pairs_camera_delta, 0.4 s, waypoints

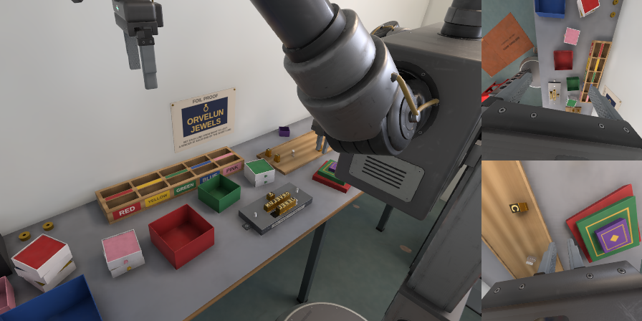R 334 -48 1227, -4 83 55, 59 47 -66, 22. L -184 -166 553, -4 83 56, -49 -50 71, 110. Base. Camera 703, 4 -83 -55

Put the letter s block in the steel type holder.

R: position x=+88 y=-74 z=+119 rotation rx=+0.0 ry=+1.8 rz=+0.9 | L: position x=-1 y=+0 z=+0 | base forward=+0 left=+0 turn_left=+0.0
